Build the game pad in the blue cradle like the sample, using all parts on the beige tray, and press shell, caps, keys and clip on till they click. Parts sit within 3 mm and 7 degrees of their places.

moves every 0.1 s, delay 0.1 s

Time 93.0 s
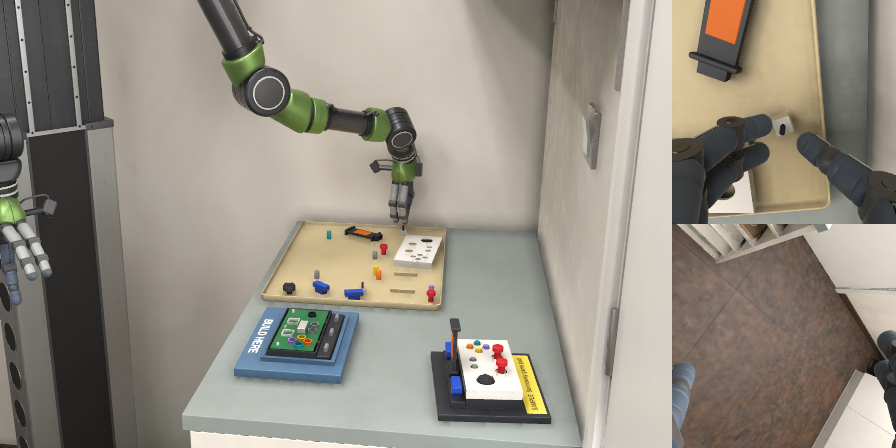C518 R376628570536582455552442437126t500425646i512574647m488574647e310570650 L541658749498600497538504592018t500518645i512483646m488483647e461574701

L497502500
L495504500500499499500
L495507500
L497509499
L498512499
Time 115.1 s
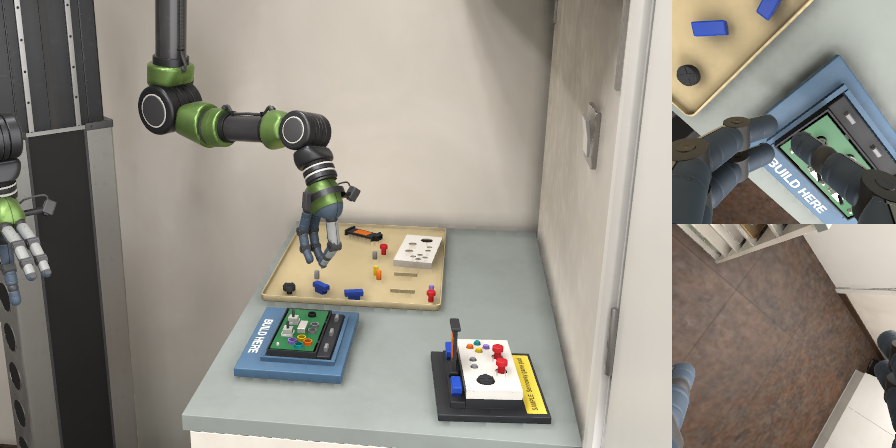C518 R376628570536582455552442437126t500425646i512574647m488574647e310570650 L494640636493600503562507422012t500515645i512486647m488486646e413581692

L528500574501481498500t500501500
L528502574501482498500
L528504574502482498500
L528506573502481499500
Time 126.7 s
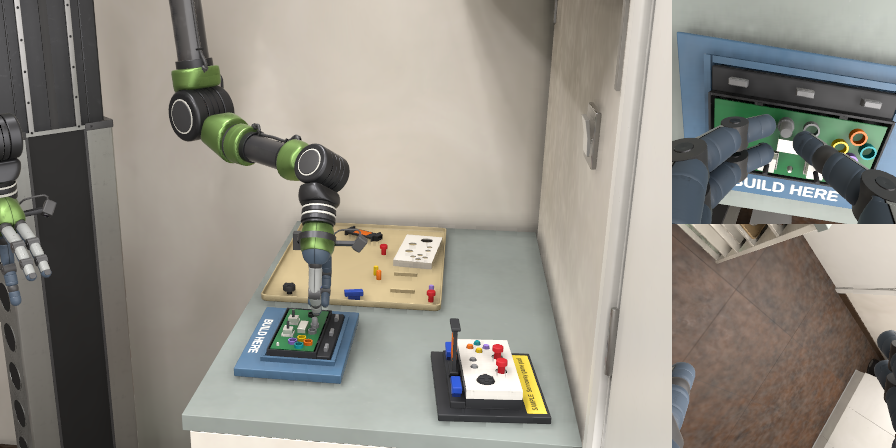C518 R376628570536582455552442437126t500425646i512574647m488574647e310570650 L492651602499600506490505401013t500515646i512485646m488486646e433581677

hold
L499490511500501500500t500501499m500499500
L499482523500502500500
L498479540500504500500
L498482554500506500500
L497488564500508499500
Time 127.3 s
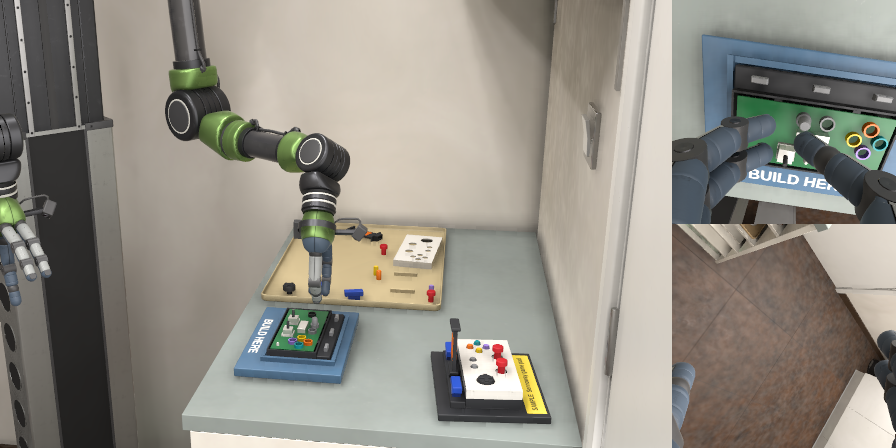C518 R376629570536582455552442437126t500425646i512574647m488574647e310570650 L492645610500600505487505401014t500516645i512485646m488485646e428582682

L497492569500509499500
L497497571500510500500
L497500571501510500500
L497504571501510500500
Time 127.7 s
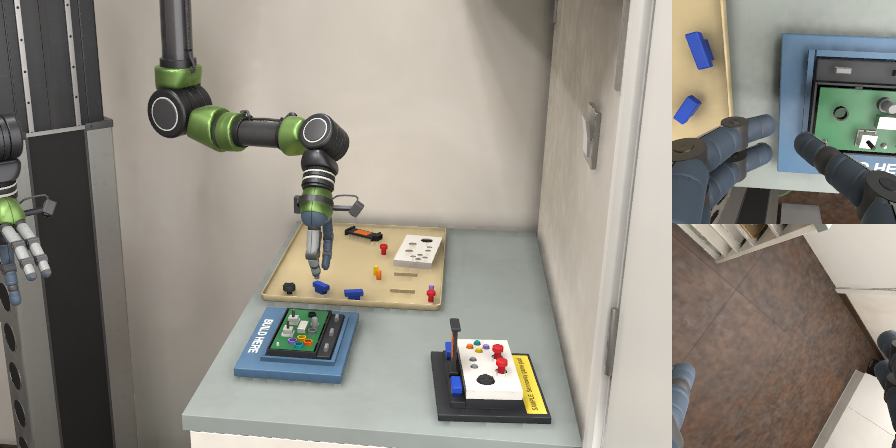C518 R376628570536582455552442437126t500425646i512574647m488574647e310570650 L491643634501600504477504403014t500516645i512485646m488485646e417582688

L497507571501509500500
L498510571501509500500
L498515569501509500500
L498521562501508500500
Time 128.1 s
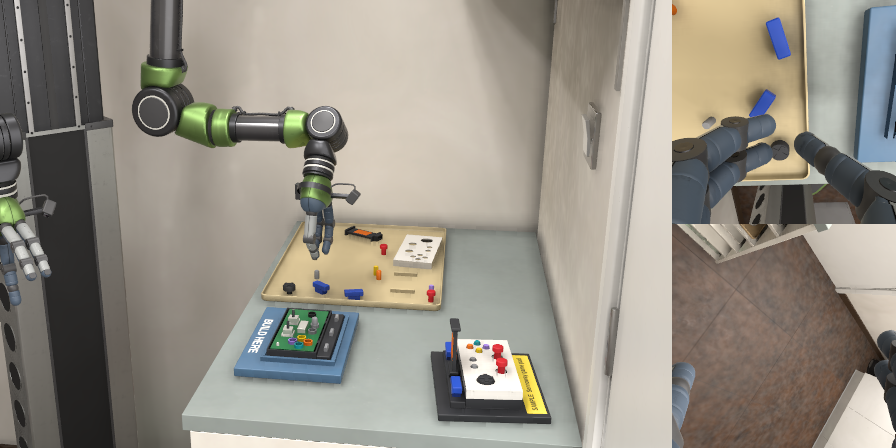C518 R376628570536582455552442437126t500425646i512574647m488574647e310570650 L491645658502600504466504406014t500516645i512485646m488485646e411581686

L498525553501507500500
L499528539501505500500
L499528526
L499520513
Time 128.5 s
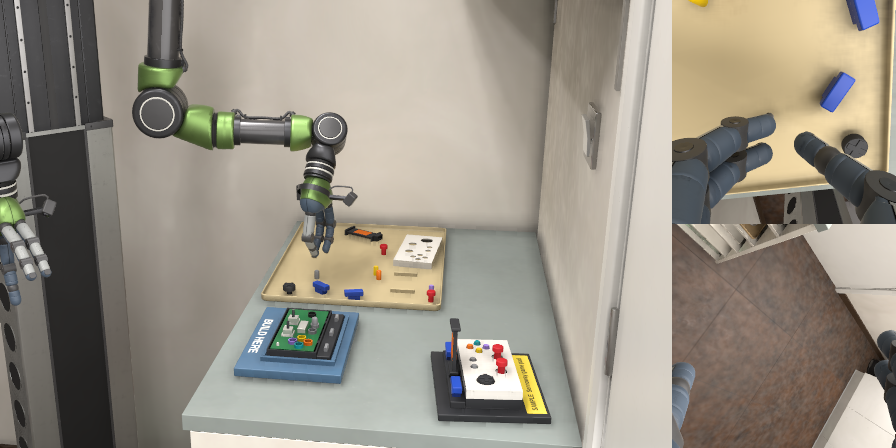C518 R376628570536582455552442437126t500425646i512574647m488574647e310570650 L491654675502600504459504409014t500516645i512485646m488485646e413581684

hold
hold
L500500500
hold
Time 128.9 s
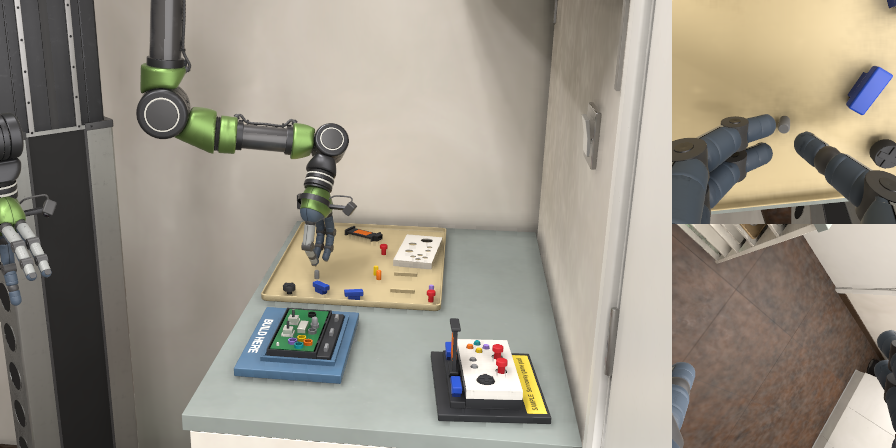C518 R376628570536582455552442437126t500425646i512574647m488574647e310570650 L491658678502600505459505409014t500516645i512485646m488485646e413581684

hold
hold
hold
L501500500
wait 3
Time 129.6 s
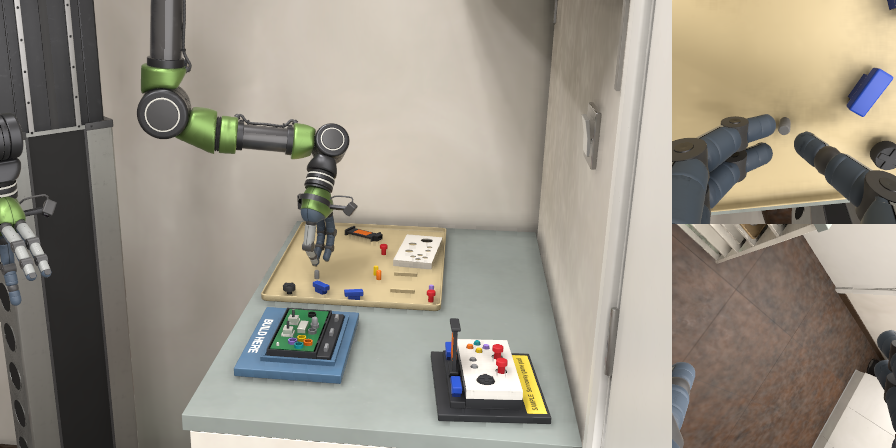C518 R376628570536582455552442437126t500425646i512574647m488574647e310570650 L491658678502600505459505409014t500516645i512485646m488485646e414581684

L500505500
L501511500
L501516500
L500517501
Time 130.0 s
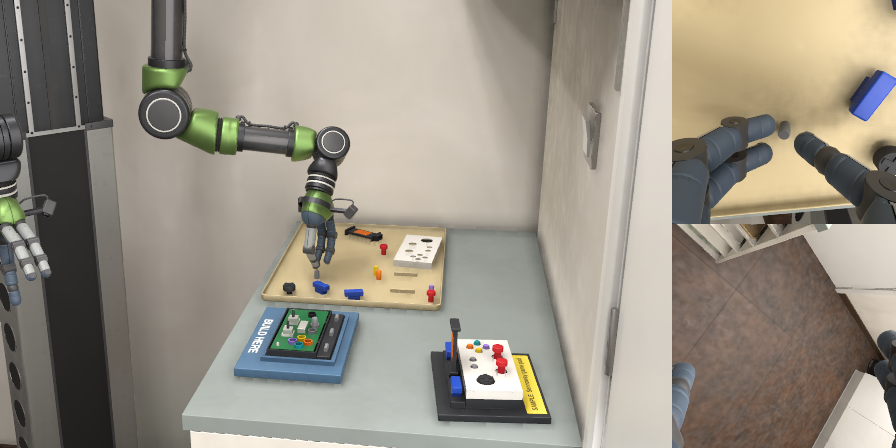C518 R376628570536582455552442437126t500425646i512574647m488574647e310570650 L492661678502600505459505409014t500516645i512485646m488485646e415581684

L500514501
L500510501
L500506500
hold
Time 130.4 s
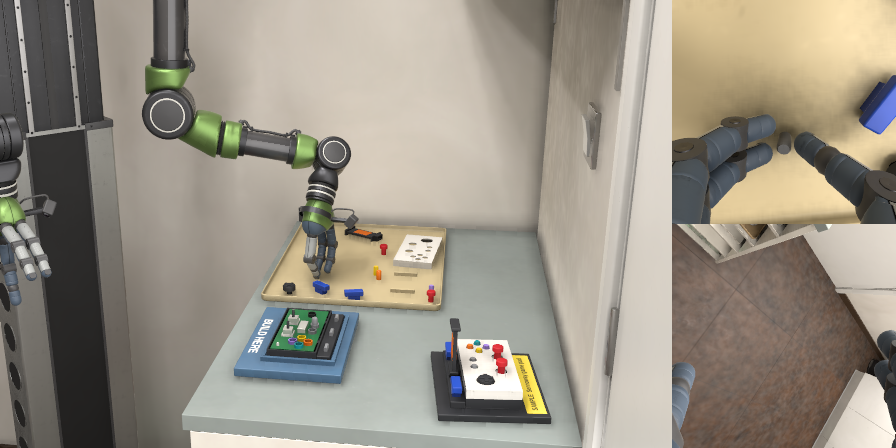C518 R376628570536582455552442437126t500425646i512574647m488574647e310570650 L492665678502600505459505409014t500516645i512485646m488485646e416582684

hold
hold
Lt500495500i500505500m500505500
hold
Lm500505500
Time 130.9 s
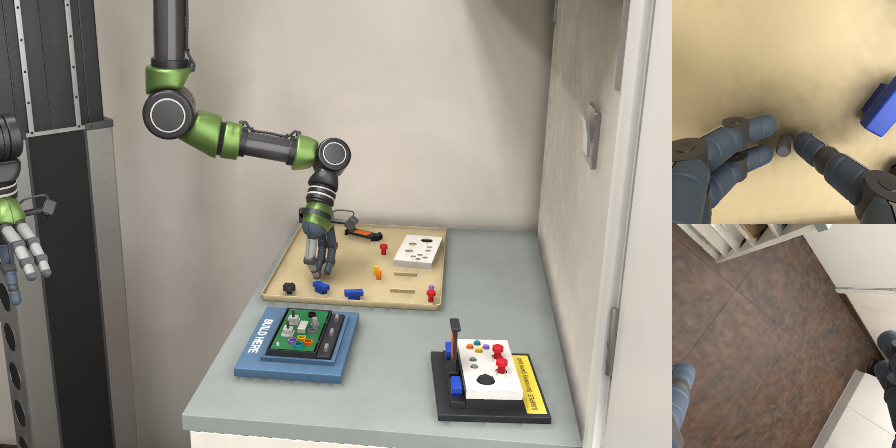C518 R376628570536582455552442437126t500425646i512574647m488574647e310570650 L492665678502600505459505409008t500513645i512488647m488488646e416582684

hold
Lt500498500m500503500
Lt500497501m500504500
Lt500496500m500506499
